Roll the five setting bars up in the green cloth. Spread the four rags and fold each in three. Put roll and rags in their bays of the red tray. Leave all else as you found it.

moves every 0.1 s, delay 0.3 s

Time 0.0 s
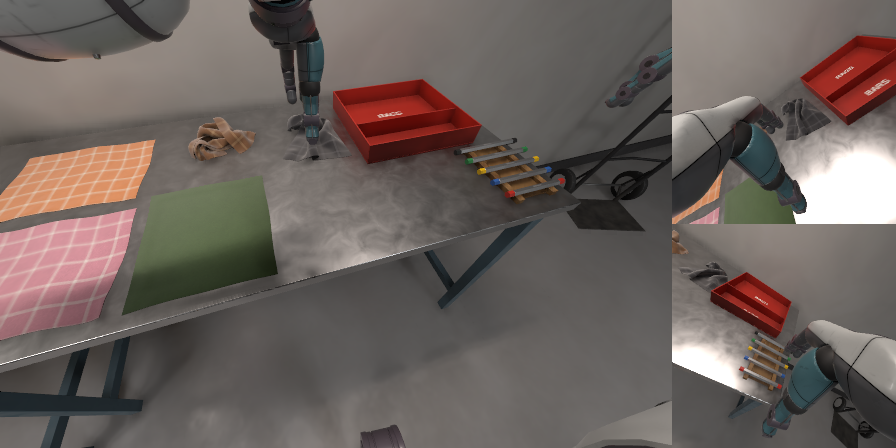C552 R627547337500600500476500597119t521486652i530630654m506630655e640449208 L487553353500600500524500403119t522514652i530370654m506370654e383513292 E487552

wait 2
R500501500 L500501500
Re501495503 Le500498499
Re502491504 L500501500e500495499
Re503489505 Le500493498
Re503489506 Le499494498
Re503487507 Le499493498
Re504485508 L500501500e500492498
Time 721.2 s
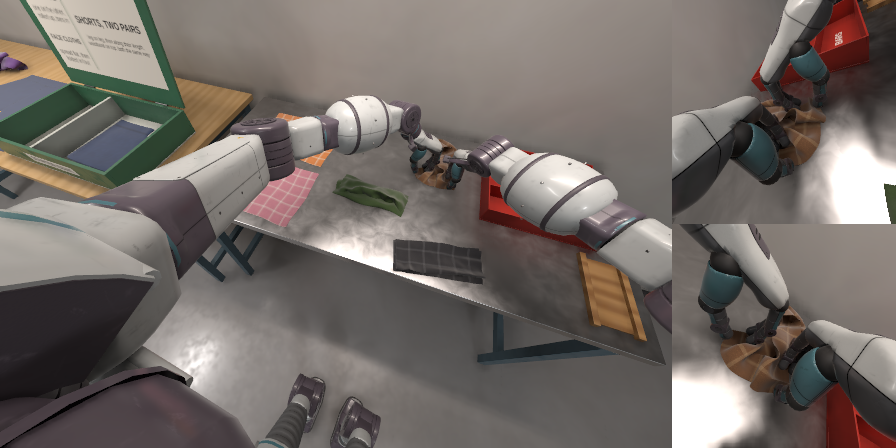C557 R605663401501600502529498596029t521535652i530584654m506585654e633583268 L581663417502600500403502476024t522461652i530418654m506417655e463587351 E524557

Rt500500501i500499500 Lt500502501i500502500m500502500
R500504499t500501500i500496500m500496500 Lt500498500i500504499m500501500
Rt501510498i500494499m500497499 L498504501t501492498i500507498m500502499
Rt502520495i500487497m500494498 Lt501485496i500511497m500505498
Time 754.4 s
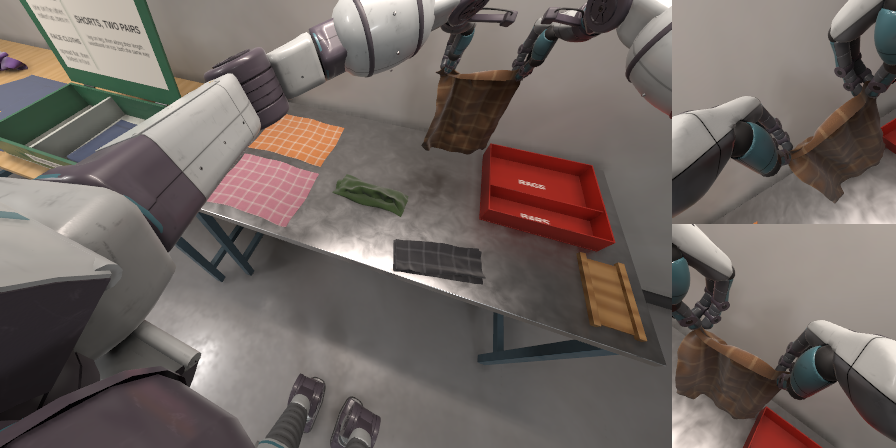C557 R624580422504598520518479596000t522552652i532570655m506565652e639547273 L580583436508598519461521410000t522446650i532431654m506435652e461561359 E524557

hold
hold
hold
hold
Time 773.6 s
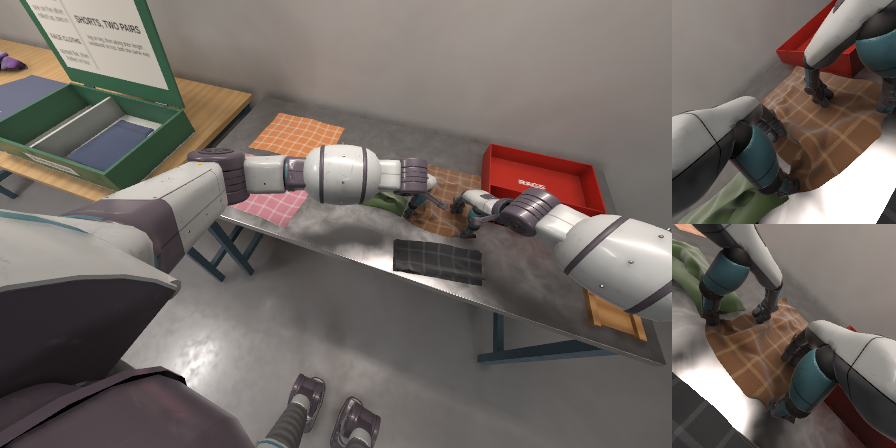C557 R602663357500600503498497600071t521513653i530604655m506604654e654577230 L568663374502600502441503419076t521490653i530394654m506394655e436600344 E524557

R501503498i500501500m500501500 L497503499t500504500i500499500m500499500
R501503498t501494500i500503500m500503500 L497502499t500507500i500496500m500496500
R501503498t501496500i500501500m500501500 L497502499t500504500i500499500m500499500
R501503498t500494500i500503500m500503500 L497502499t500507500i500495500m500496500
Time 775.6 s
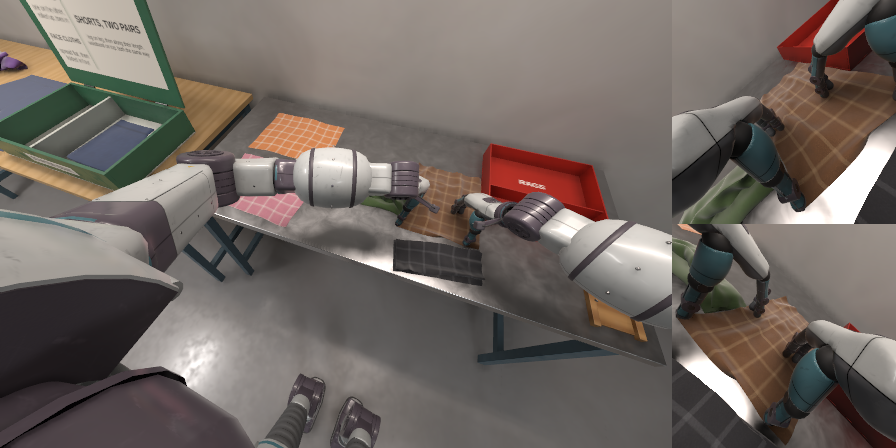C557 R603663353500600502498498600096t522498653i530615655m505615654e655577227 L562663371501600502442503419114t521512652i530377655m506377654e430601343 E524557

R499488500t500502500i500498500m500496500 L500487500t501499500i500498500m500498500e499493504
R500487500t500493499i500507500m500504500 L500486500e499492504
R501486500t500496499i500499500m500499500 L500486500t500503499i500499499m500502500e499493504
R502486503500501500500t500501499i500494500m500495500 L501487502t500498499i500506499m500508500e501494503
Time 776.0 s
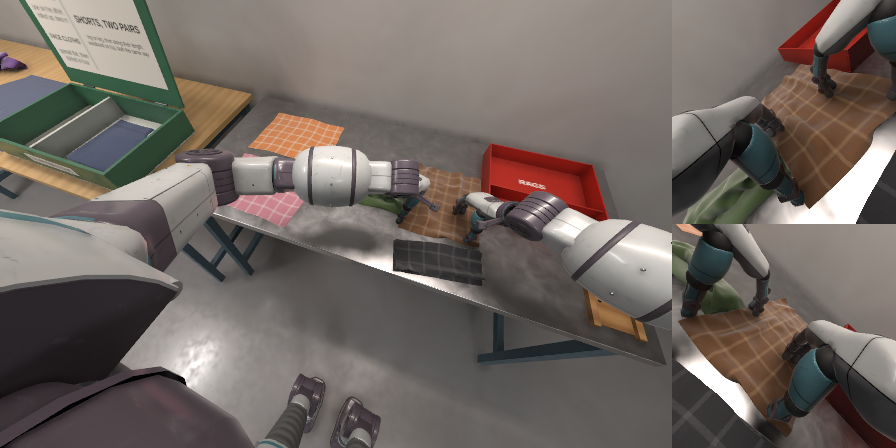C557 R602661353500600503498497600081t522508654i530608655m505611654e655576226 L562661371501600502441503419103t521504654i530381655m506380654e429600343 E524557

R503486507t500508500i500489500m500490500 L503487504500499500500t500493500i500509500m500512501e503494504
R505485512500502500500t500510500i500490500m500489500 L507485509t500490500i500510500m500512500
R507486516499503500500t500511500i500495500m500489500e499492512 L509486511500498500500t500489500i500510500m500511500
R510485520499505500500t500511500i500495500m500495500e498492515 L511485514t500489500i500511500m500511500
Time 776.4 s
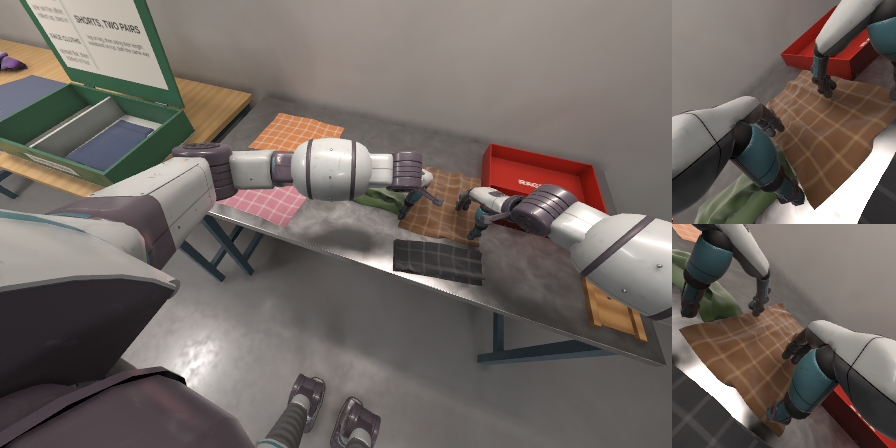C557 R603656353500600503498497600086t521504653i530610655m505611654e656574226 L562656371502600503441503419106t521506654i530380655m506379654e429597345 E524557

R511484523500505500500t500499500i500499500m500499500e498493516 L512485516499498501500t500490500i500511500m500511500
R511486523500505500500t500505499i500493499m500497499 L513486517499498501500t500490500i500511500m500510500
R511485523500505500500t500499500i500498500m500498500 L513486517500498500500t500490500i500505500m500505500
R511486522500505500500t500504500i500498500 L513486516500498500500t500491500i500505500m500503500
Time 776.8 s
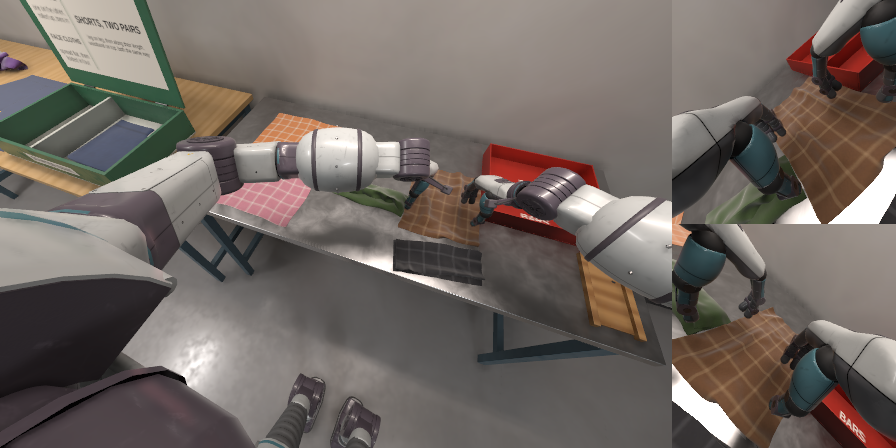C557 R606649360500600502503498600060t522517653i530598655m505596655e656571231 L566649376502600503443503418078t521493653i530394654m506396655e433594347 E524557

R509489519500504500500t500508500i500495500m500497500 L510488514500498500500t500495499i500505499m500503499
R507492515500503500500t501519498i500488498m500494499 L508492511500498500500t500502500i500501500m500501500
R505494511500502499500t500501500i500501500m501500500 L506494507t500500499i500501500
R503496506m500502500 L503497504t500494500i500503500m500501500
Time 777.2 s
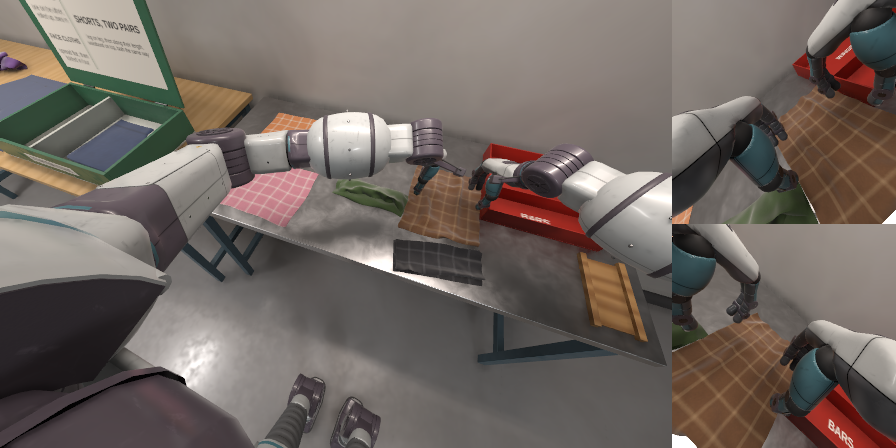C557 R610643369500600502510498599055t522519653i530594655m506595654e654569237 L571643383501600502446502416057t521481654i530403655m506405655e440591349 E524557

R502498502500501500500 Lt501483498i500510499m500505499
L500500500t500500501i501500500m500501500
Lt500504500i500496500m500498500
Li500494501
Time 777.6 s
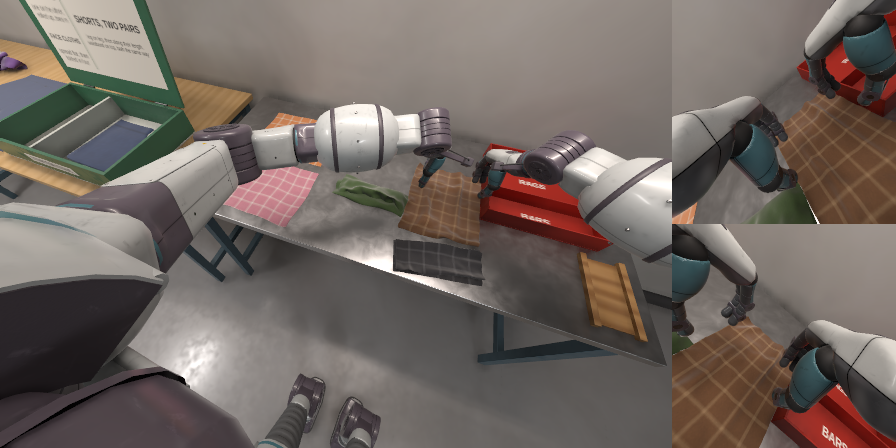C557 R612640374500600502513498599046t522526653i530592654m506593654e653569241 L573640386501600501447502415053t521479653i530407654m506406654e443590350 E524557

Lt500503500
R500503502i500499500m500499500 L501503502m500501500
R502508505500501500500 L502507506500499500500i500501500e504499500
R503513508 L504513510t500499500e507500499
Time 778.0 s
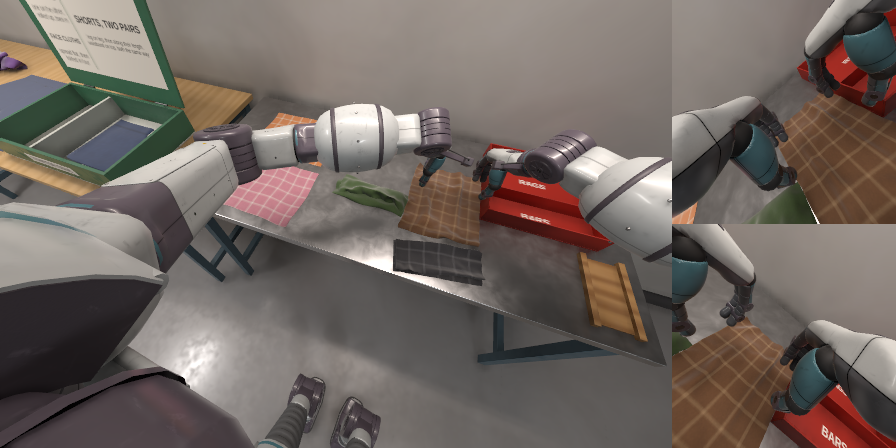C557 R613640374500600502514498599051t522522653i530594655m506594654e653569241 L573640386501600502447502415051t521477653i530407654m506406654e443590350 E524557

R504517511500502500500t500501500 L507516515500498500500e509503498
R505521513500503500500 L508520516e511506497
R506523514500503500500 L507522518500498500500e512507497
R506521514501502499500 L507521518e512506497
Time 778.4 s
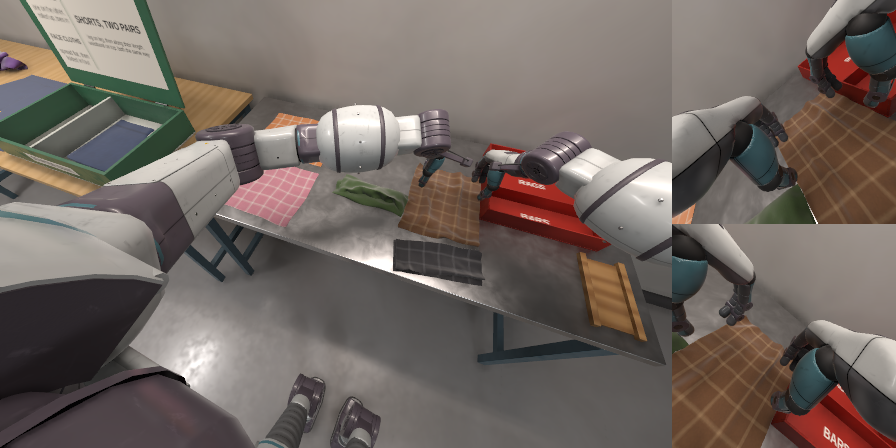C557 R614643376500600502515498599051t522522653i530593655m506593654e652570243 L574643389501600502448502415051t521478653i530407655m506407654e445590350 E524557

R506521512501502499500 L507521516501498499500e512507497
R504520510500502500500 L505520513501498499500
R503517507500502500500 L504517509
R502514505 L503514505
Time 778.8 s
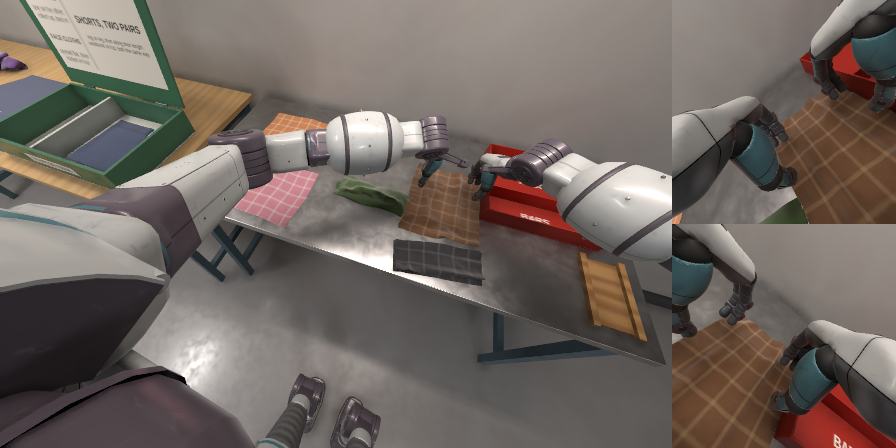C557 R615650381500600501518499598050t522523653i530593655m506593654e648574248 L577650395500600501450501413050t521477653i530407655m506407654e450592349 E524557

R500512502e497503503 L501513502
R500511500 L500511500
R500509499 L499509500
R500509499 L500508500
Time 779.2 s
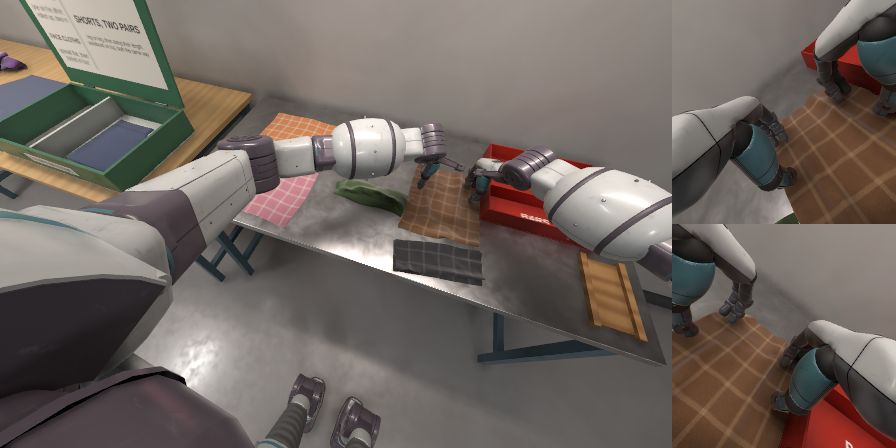C557 R617659385500600501521499598050t522523653i530593655m506593654e645578251 L579659400501600501452502413050t521477653i530407655m506407654e453595347 E524557

R500506500 L500506500
R500504500 L500504500
hold
hold
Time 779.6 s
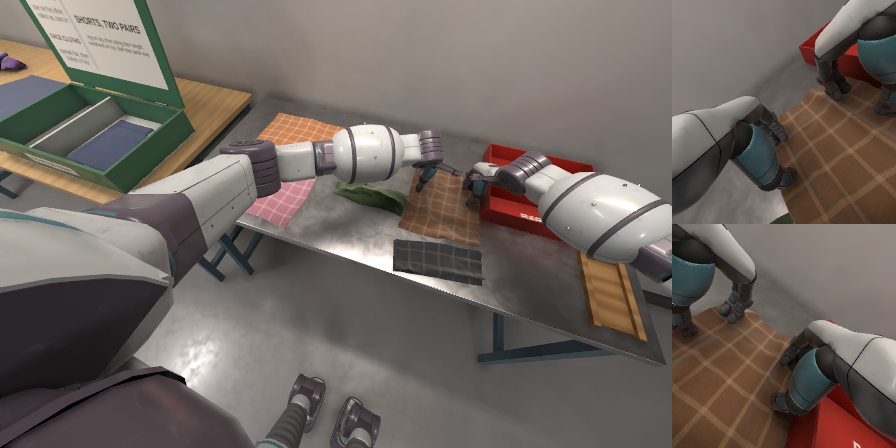C557 R617662385500600501521499598050t522523653i530593655m506593654e645579251 L579662400501600502452502413050t521477653i530407655m506407654e454597346 E524557

Rt500499500
Rm500501500 Lt500501500
Rt500507499i500495499m500498500 Lt501493500i500505500m500502500
Rt501515498i500490498m500495499 Lt501485498i500510498m500505499
Rt502522496i500486498m500493499 Lt502479496i500514497m500507498
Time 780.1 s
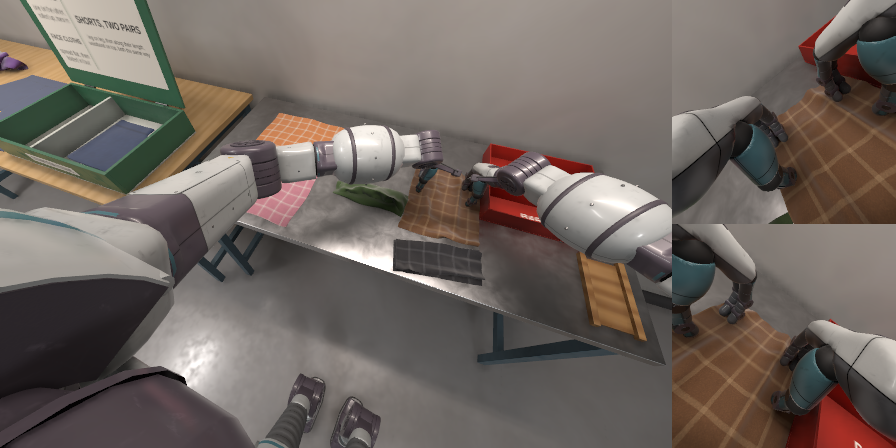C557 R617663385500600501521499598050t521523653i530593655m506593654e645579252 L579663400501600501452502413050t521477653i530407655m506407654e454597346 E524557

Rt502526494i500484497m500491498 Lt502477494i500515496m500509498
Rt501517496i500489498m500492499 Lt501488497i500509498
Rt500504500i500496500 Lt500499501i500502501m500503501
Rt499494503i500502501m500498501 Lt499507503i500497502
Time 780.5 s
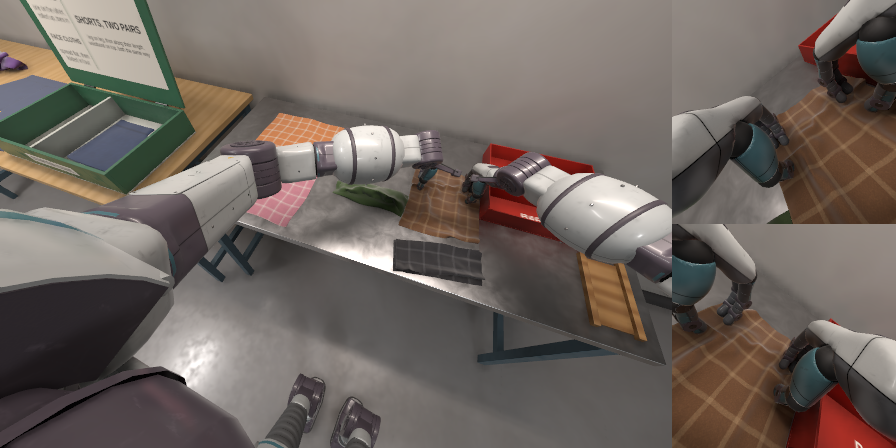C557 R617663385500600501521499598026t522539650i530582653m506588653e645580252 L579663400501600501452502413025t522461650i530418652m506413653e454597346 E524557

Rt499491504i500503502 Lt499508503m500500502
Rt499493502i500503501m500500501 Lt499506502i500497501m500500501
Rt499491502i500506502m500502501 Lt499507502i500495501m500498501
Rt499487502i500509501m500505501 Lt499510502i500493502m500496501
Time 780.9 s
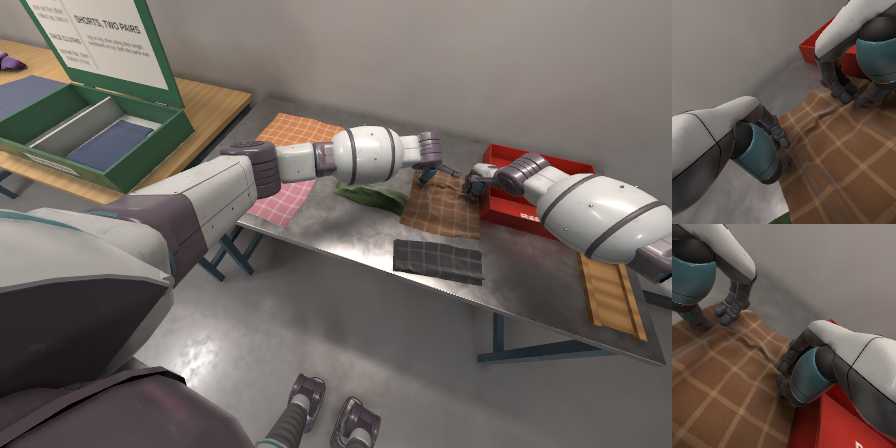C557 R617664385500600502521498598010t523548649i530575652m506581652e645580251 L579663400501600502452502413015t523456650i530423652m506417653e454597346 E524557

Rt500487502i500509501 Lt499511502i500492501
Rt500488502i500508501m500504501 Lt499512502i500494501m500496501
Rt500490502 Lt500510501i500495500
Rt500491501i500501500 Lt500509501i500499500
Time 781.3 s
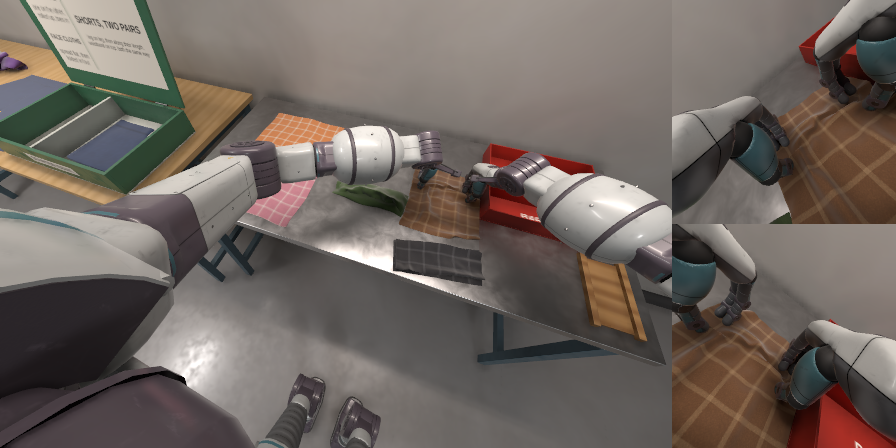C557 R617663385500600502521498598026t521537652i530582654m506584654e645580251 L579663400501600502452502413026t522463652i530417654m506416654e454597346 E524557

Rt500492501 Lt500508501
Rt500493501i500499500 Lt500507501
Rt500501500i500498500m500498500 Lt500500501i500502500m500502500
Rt501507499i500497500m500498499 Lt500496500
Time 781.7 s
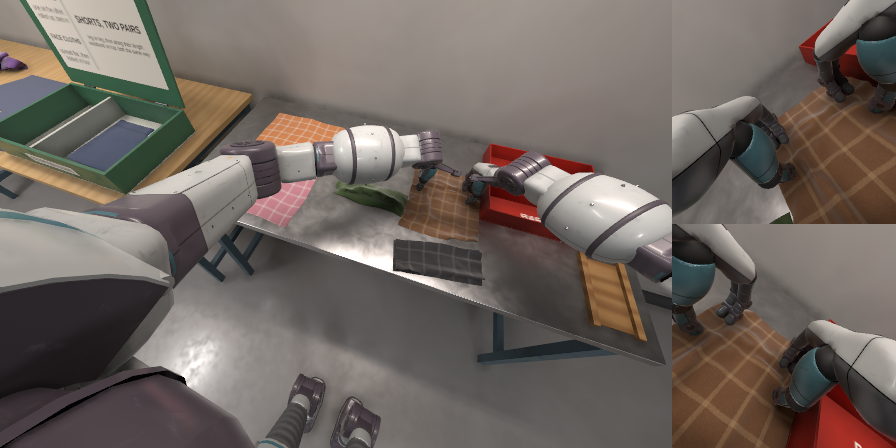C557 R617663385500600501521499598037t521530653i530587654m506587654e645579252 L579663401501600502452502413038t521470653i530412654m506413655e454597346 E524557

Rt501516497i500492499m500495499 Lt501487498i500507499m500505499
Rt502523494i500488497m500493498 Lt502478495i500513497m500507498
Rt502523494i500487497m500492498 Lt503476493i500514496m500508497
Ri500490497m500493498 Lt502484495i500510497m500507498
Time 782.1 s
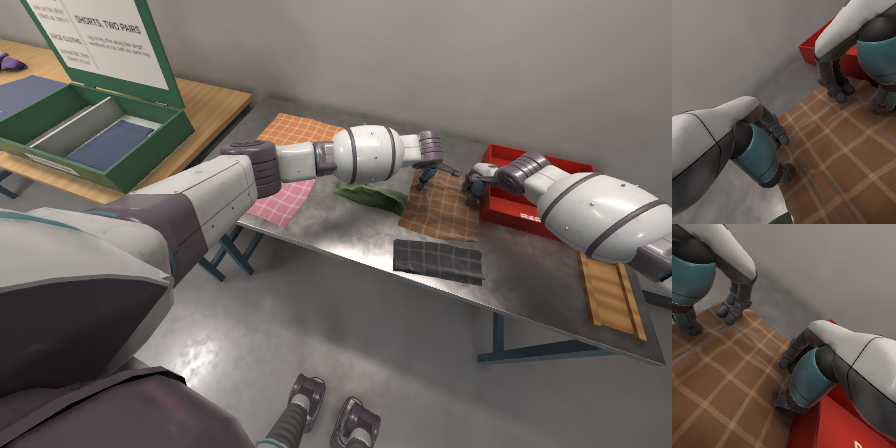C557 R617663385500600501521499598037t521529653i530586654m506586654e645579252 L579663400501600501452502413037t521471653i530414654m506414655e454597346 E524557

Rt500504500i500496500m500496500 Lt500496499i500503500m500503500
Rt499496502i500501501m500499501 L500500499t499505503i500498502
Rt499494502i500502501
Rt499494503i500502501m500500501 Lt499505502m500500501
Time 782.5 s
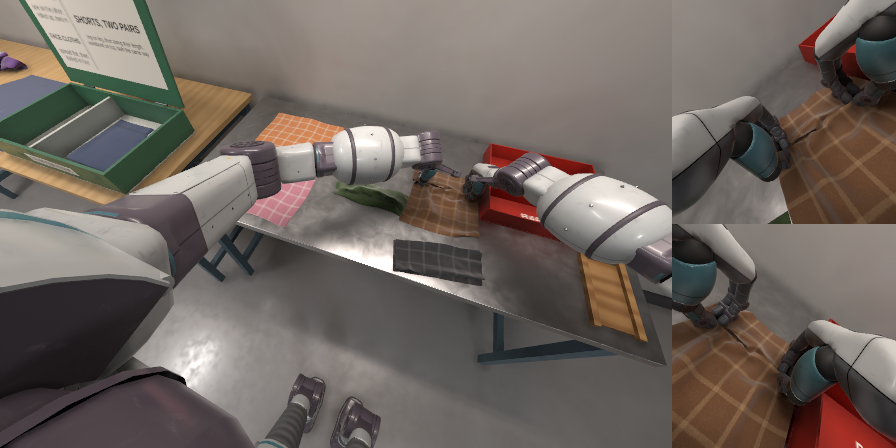C557 R617664385500600501521499598002t523553647i530573651m506577652e644580251 L579664400501600502452502413003t524448647i530428651m506423652e454597346 E524557

Rt499495502i500502501 Lm500501501
Rt500496502i500502501 Lt499504502i500498501
Rt500503500i500498500m500498500 Lt500498500i500501500m500502500
Rt501506499i500496499m500497500 Lt501491498i500506499m500504499
Rt501513496i500491498m500495499 Lt502483494i500512496m500507498
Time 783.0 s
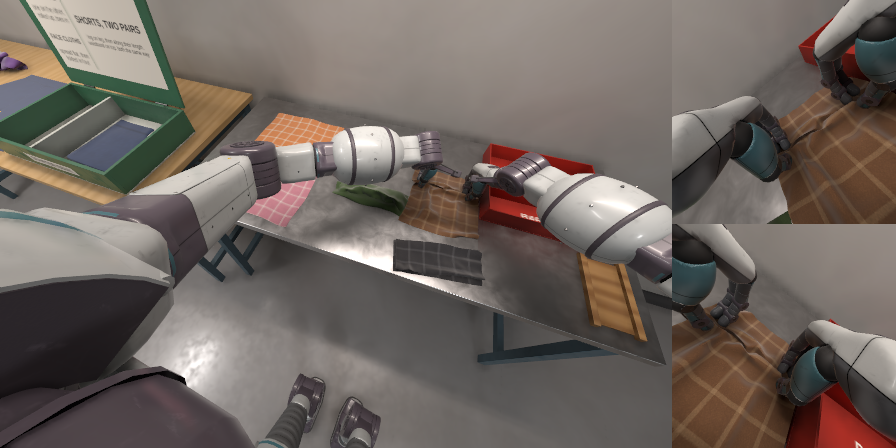C557 R617663385500600502521498598009t522546651i530574653m506576653e645580251 L579663400501600502452502413009t522454651i530426653m506424653e454597346 E524557

Rt502515494i500489496m501494498 Lt502484494i500511496m500507498
Rt502519492i500487495m501493497 Lt502481492i500513495m501507498
Li499514495
Rt502519492i499486495m500495499 Lt502479491i499515494m500506498
Rt502520492i499485495m500495499 Li499516494
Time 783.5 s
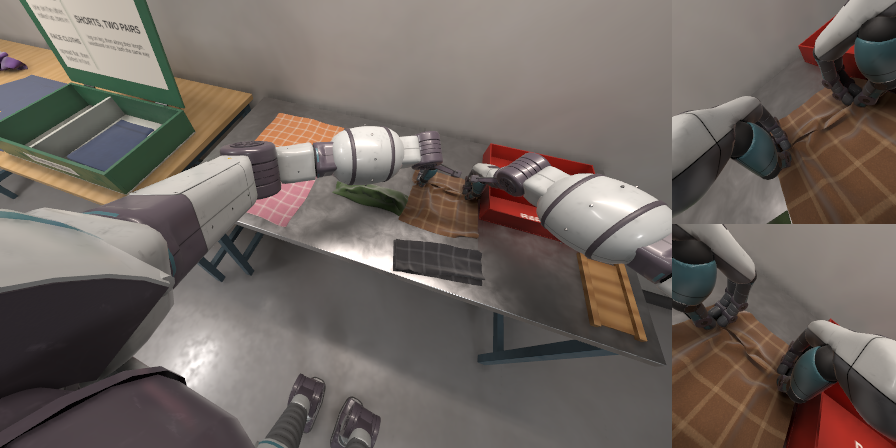C557 R617664385500600502521498598000t523552650i530571652m506571652e645580251 L579663400501600502452502413000t523449650i530429652m506429652e454597346 E524557

Rt502520491i499484494m500494498 Lt502478491i500517494m500506498
Rt503521491i500483494m500494498
Rt503522490i500482493 Lt502477490i499518493m501506498
Li499518493
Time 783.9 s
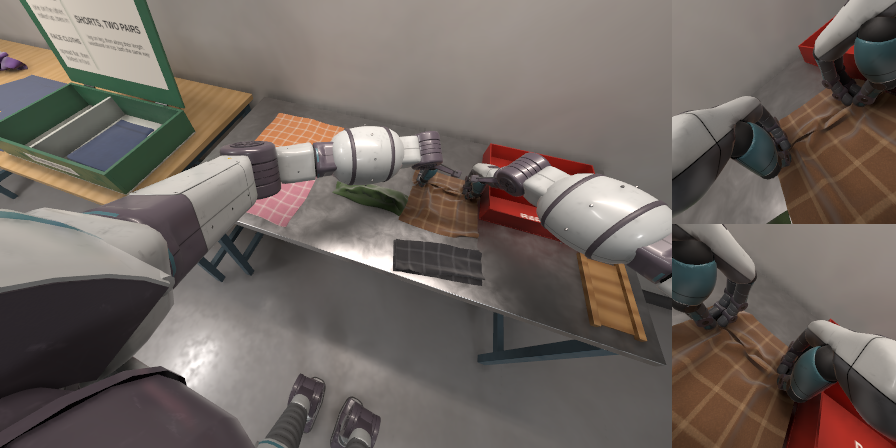C557 R617663385500600502521498598000t523553650i530571653m506568652e645580251 L579663400501600502452502413000t523448650i529429653m506432652e454597346 E524557

Rm500494498 Lt502476490i499519493m500506498
hold
Ri498482493 Lm500506497
Rt502523490m501494497 Lt502474489i499520492m501507497
hold
Ri499481492
Lm500507497
R501502500 L500502500
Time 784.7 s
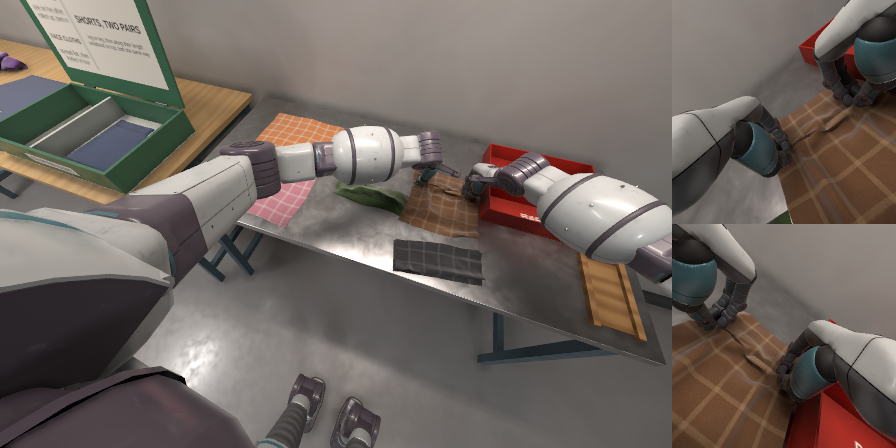C557 R617663385500600502521498598000t523553650i530570653m506566652e645580252 L579663400501600502452502413000t523449651i530429654m506434652e454597346 E524557

R500500498m500493497 L499500499500499501500i499521492
R500498497 L499498497t502473488
R499496495t503523489 L498495496500499500500m500507497
R499493494t503524489 L497493495i499521491m500507497
R498492494 L496492494500499500500m501508497
R497491494 L496491493t503472487
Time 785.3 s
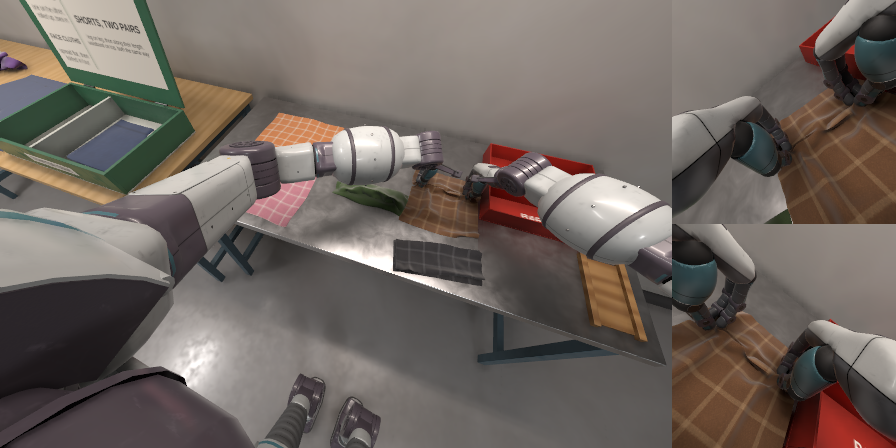C557 R617663384500600501521498598000t522553650i529570654m506566652e645579250 L579663399501600502452502412000t523449652i530430654m506435653e454597346 E524557

R497490492 L496490492
R498488491 L496488490e494494503
R497487489 L496486488t503472487e494493504
R496486488 L496485487
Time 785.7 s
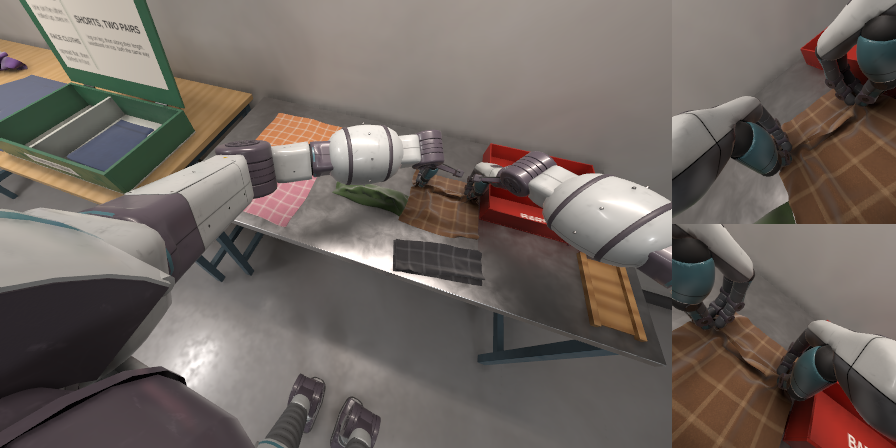C557 R616660382500600502521498598000t522553650i529570654m505566652e647578248 L578659397501600502453503412000t523449652i530431654m506436653e451597346 E524557

R496487487 L495486486499500501500
R496487487i500480492e507491490 L495486486
R496488487 L495488486
R496491486500500500500 L495491485500500500500
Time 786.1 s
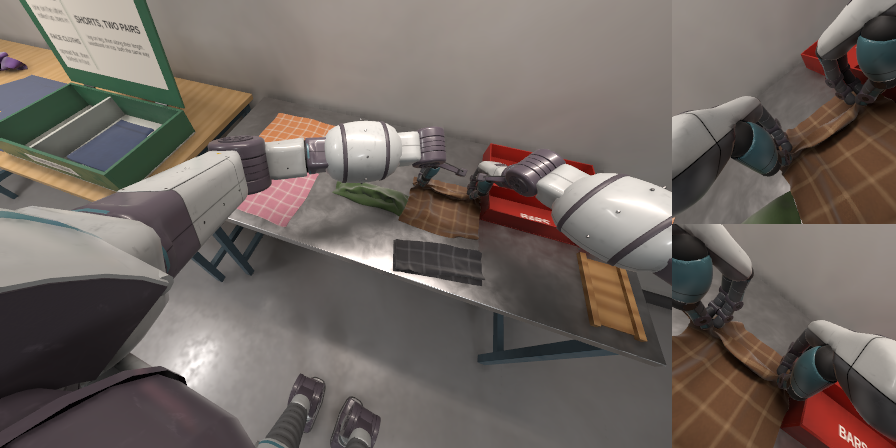C557 R615654377500600502521498598000t522554650i529570654m505566653e649576244 L576654392501600502453503412000t523449652i531431654m507435653e448595347 E524557

R496493486501500500500 L495493485
R495494486502499500500m501493497 L495494485501499499500
R495494485503499500500 L494494485502499499500
R494496485503499500500 L494496484503499499500e491502499
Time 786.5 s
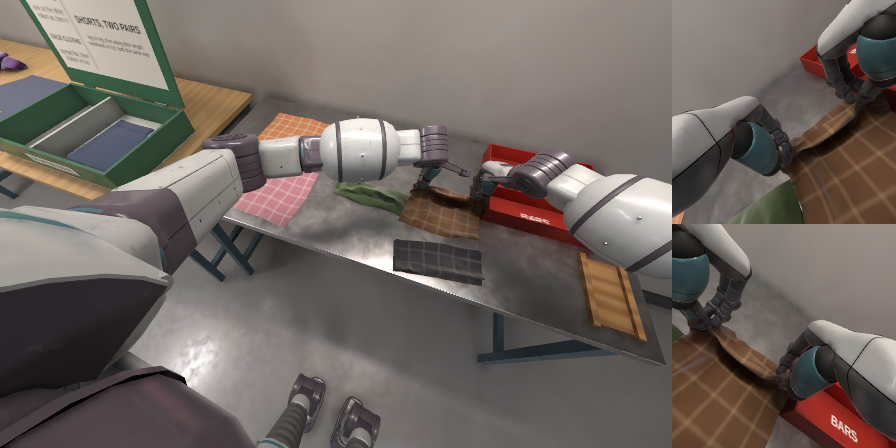C557 R614650373501600502521498598000t523554651i531569654m505566652e652573240 L574649387501600502453502412000t523449652i531431654m507435653e445594348 E524557

R495497484503499499500 L494498484504499498500e492502499
R495499485503499499500 L495500485503499498500
R495501485503500499500 L494502485503500499500
R495504485504500500500 L495504485503500499500
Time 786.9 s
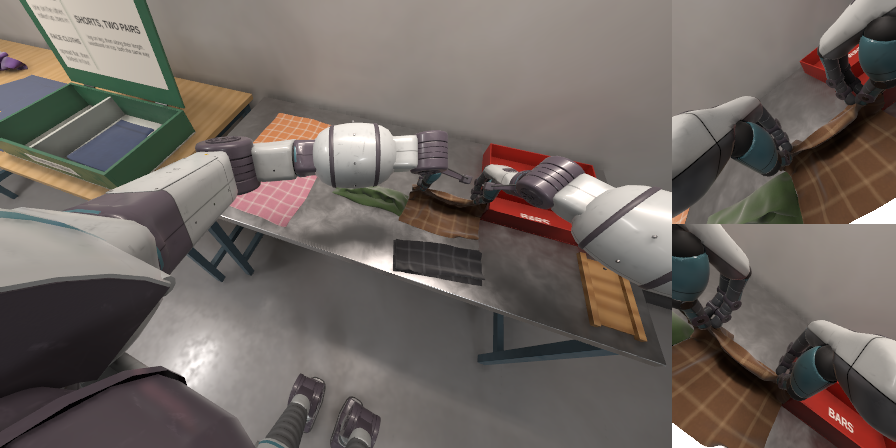C557 R612647367501600506520494598000t523553651i531569654m506566653e654573233 L572646381502600504454505411000t523449652i531431654m507435653e441595347 E524557

R495507485504500500500e503502484 L495507484503500499500
R496508485503500499500 L495509484503500499500
R495509485503500499500 L494509484503500498500
R495511485503500500500 L494511485503500498500
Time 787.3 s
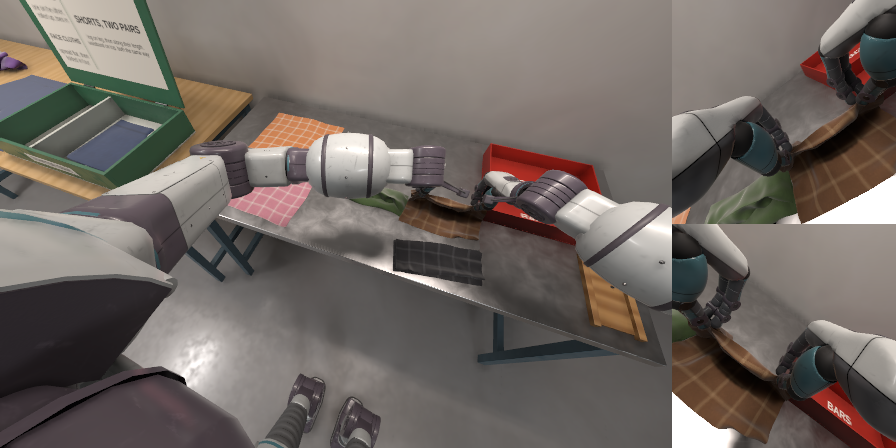C557 R609647360502599511519489598000t523553651i531569654m506566653e656574226 L569646374505599510455512411000t523449652i531431654m507435653e438597345 E524557

R495510486504500500500 L494512486503500499500
R496510487503500499500 L496510486503500499500e495506495
R496510488503500499500 L496511487502500499500m500508496e495506496
R497508489 L496509488502500499500e495506495
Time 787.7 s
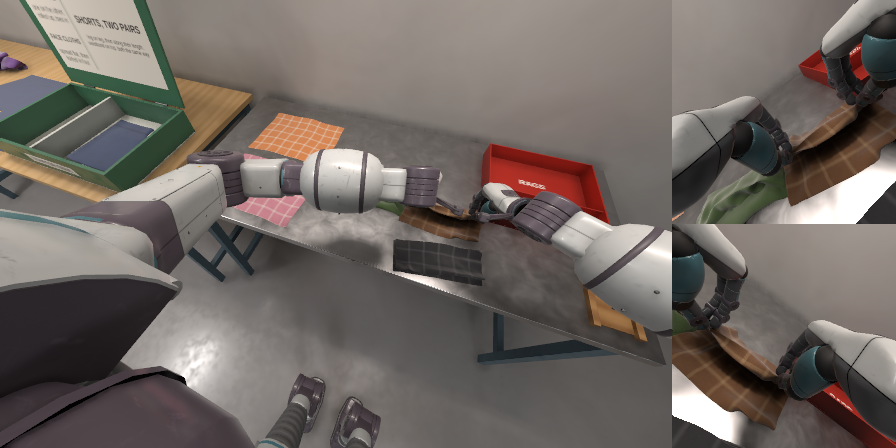C557 R607651353503599516519484597000t523553651i531569654m506566653e657576220 L567650367508599515456517412000t523449652i531431654m507435653e435602343 E524557

R497509489502500500500 L496509489502500499500e495507494
R497507491503500500500 L496508490502500499500e496506495
R496510490503500500500 L496510489502500499500
R497509491502500499500 L497509490502500499500
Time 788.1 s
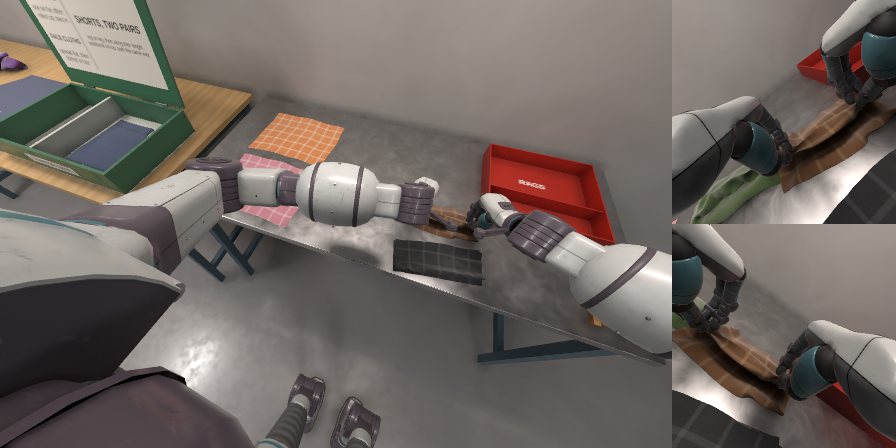C557 R606655348504598520519480596000t523553651i531569654m506566653e656579215 L565655362509598518456520413000t523449652i531432654m506435653e432605340 E524557

R497507492502500499500 L498507492502500499500
R498506493 L497507494
R498506494501500500500 L498506495501500500500
R499503497 L499503497
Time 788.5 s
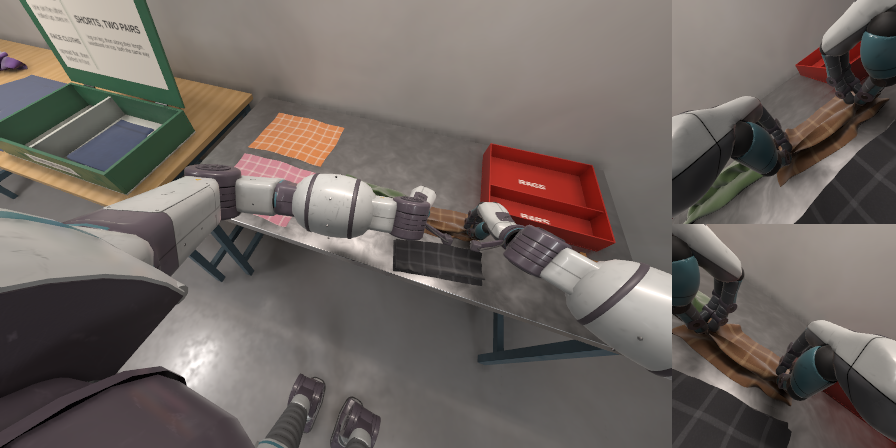C557 R604658345504597523518476595000t523553651i531569654m506566653e656581211 L564658358511597521456524413000t523449652i531432654m506435653e431607338 E524557

hold
R500500500
hold
hold
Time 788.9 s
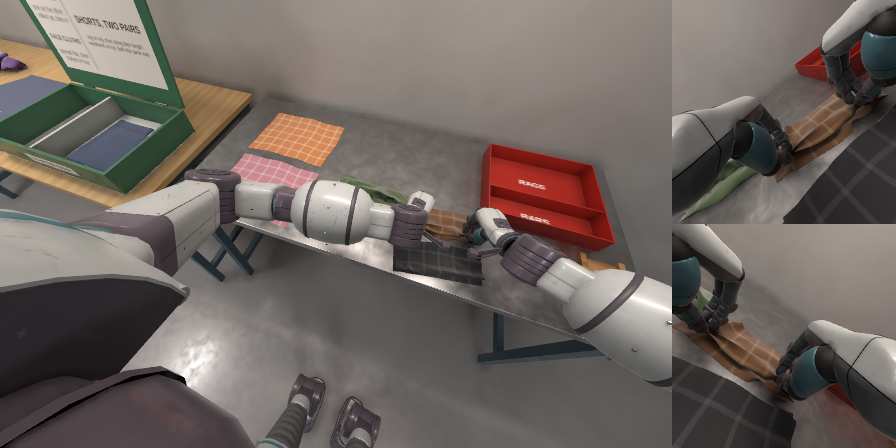C557 R604660342505597525518475595000t523553651i531569654m506566653e656583209 L563660356511597523456525414000t523449652i531432654m506435653e430609337 E524557

R500501498 L499501498
R500502496 L498502497
R499502496 L498502496
R499501496 L498501496t503472488
Rt501517494i498486495m500496498 Lt502480492i499515494m500504497
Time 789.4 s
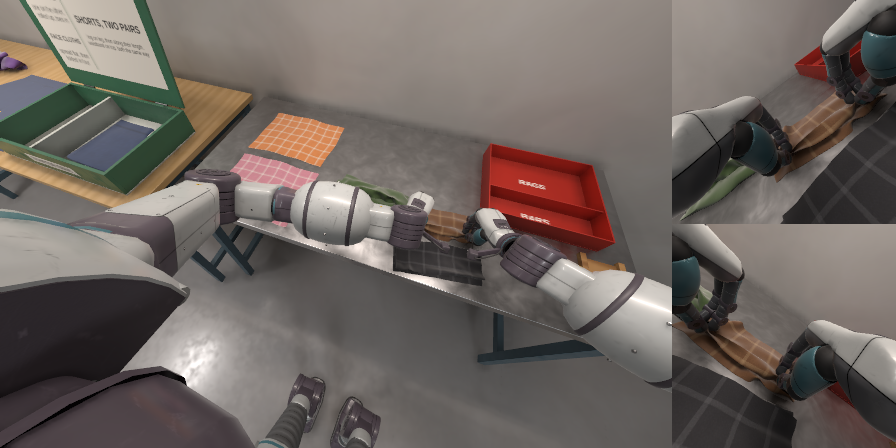C557 R604660342505597525518475595000t523553651i531569654m506566653e656583208 L563660355511597523456525414000t523449652i531432654m506435653e430609337 E524557

R500501498t500502499i499495498m500502500 L499501498t500494498i499506498m500499500
R500500499t499491502i499503500m500507501 L499500498t499507501i499496500m500492501
R500500498t499491502i500502500m500505501 Lt499506501i499498500m500495501
Rt499488503i500506501m500507502 L499499499t499510501i499495500m500492501
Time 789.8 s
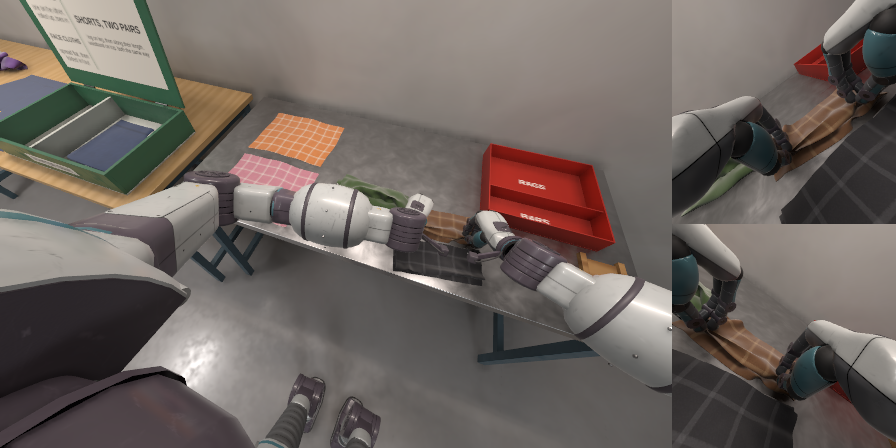C557 R603661341505597525518474595000t522553651i530569654m506566653e656583207 L562661354511597523456526414000t523449652i531432654m506435653e429610336 E524557

R499499499t500494501i500504501m500503501 Lt500505501i500497501m500497501
R499499499t500494500i500506500m500505500 L500500498t500505500i500495500m500495500
Rt501500500i500501500m500501500 L500500498t500501500i500498500m500499500
R500500498t500497500i500503500m500503500 L499500498t500504500i500496500m500496500
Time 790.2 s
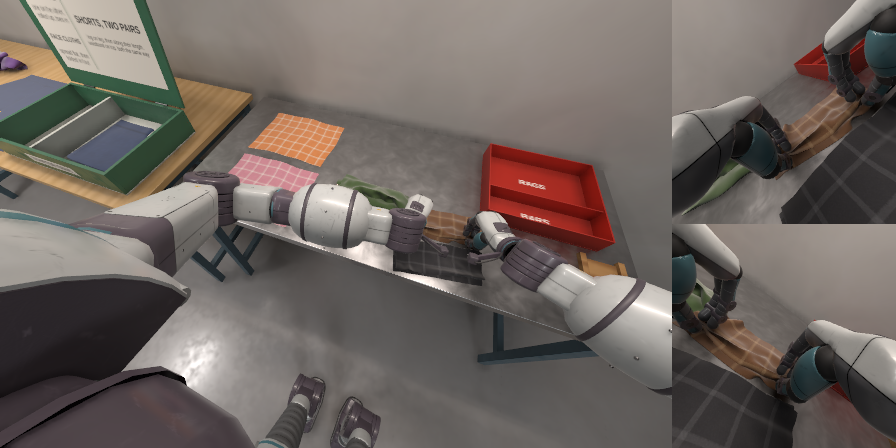C557 R603661340505597525518475595007t521545653i530572654m506572654e656583207 L562661353511597523456526414006t521455653i530429654m506429654e429610336 E524557

Ri500501500 L499499499t500502500i500499500m500499500
R499499498t500495500i500505500m500505500 Lt500505500i500496500m500495500
R499499498t500493500i500506500m500507500 L499499499t500507500i500493500m500493500
R499499497i500506500 L498499497e499498501
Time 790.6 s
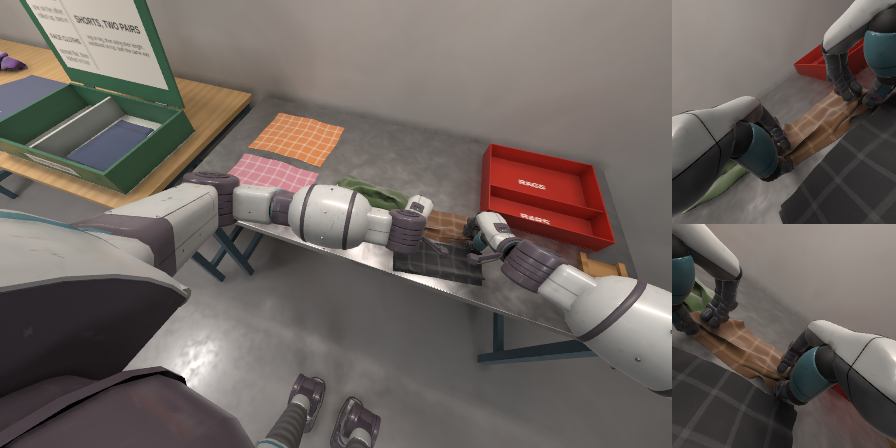C557 R603661339505597525518475595015t521540653i530576655m506576655e656583206 L562661353511597523456525414014t521459653i530425654m506425654e429610336 E524557

R498498495 L498498495e498498501
R497497493t500499500 L497497494e498499500
R497497492 L497497492e498501499
R497496493 L497496492e498501500
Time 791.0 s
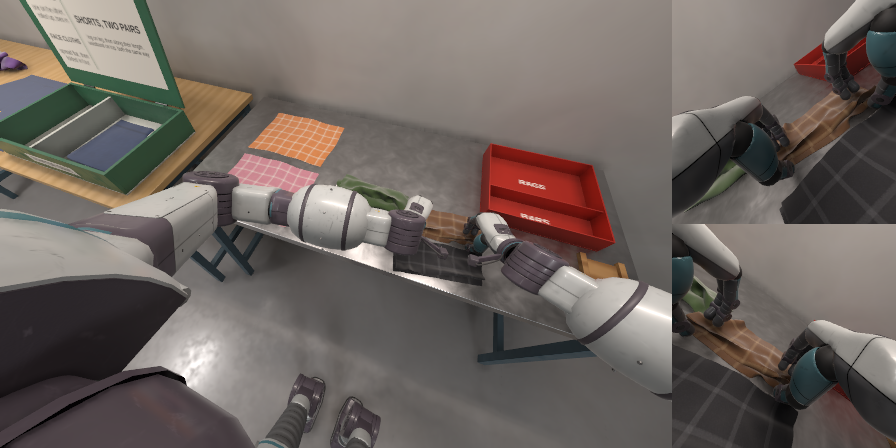C557 R603660338505597525518474595029t521533653i530583654m506583655e656582205 L561660352511597523456526414029t521467653i530417654m506417655e429610336 E524557

R497495495 L498495494e498500500
R498493497 L498493497e499498501
R499491498499499500500 L499491498499500500500e500496502
R499489498497499500500 L499489498498500501500e501495504
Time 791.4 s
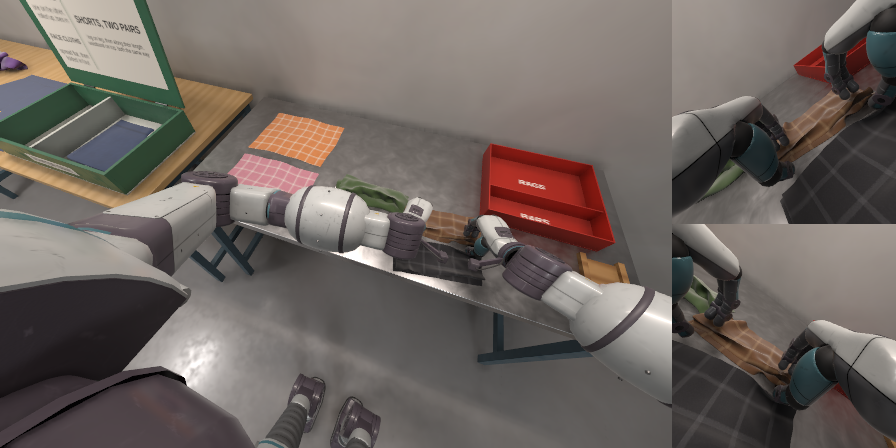C557 R602659335505597525518474595030t521533653i530583654m506584655e657582203 L560659349511597523456526414030t521467653i530417655m506417655e428610336 E524557

R499486499497500501500 L500487498497500502500e503494505
R499485499496500501500 L500484499496500502500e504493506
R500483499495499501500 L500482500496500502500e504492507
R500482499495499501500 L500481500496500502500e504491508
